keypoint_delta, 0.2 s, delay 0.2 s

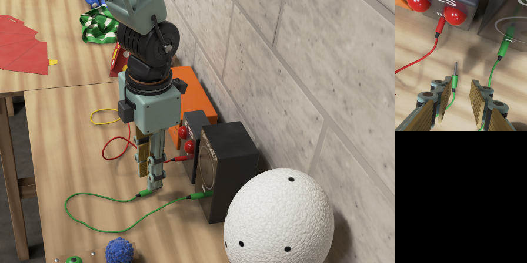R -31 832 896, 4 100 2, 50 0 -87, 34. Camera 912, 5 62 78, 100 -9 0

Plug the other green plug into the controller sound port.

R486512507494500498498501500
